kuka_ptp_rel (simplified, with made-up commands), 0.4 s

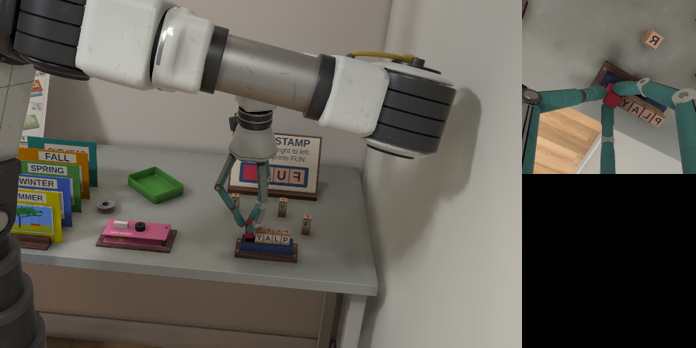R joints 76 62 -90 117 -106 79 -64, 406 -223 743, 0 0 -100, 51 -86 0, 12, tips 0 -10 198, 13 5 199, -13 5 199. Torso joints 292. Base. Camera -390 -746 1358, 75 47 -47, 56 -82 7

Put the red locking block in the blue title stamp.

PTP_REL {A1 -2.02, A2 -4.39, A3 2.38, A4 -9.56, A5 13.29, A6 -1.46, A7 -11.58}
GRIP(0.0)
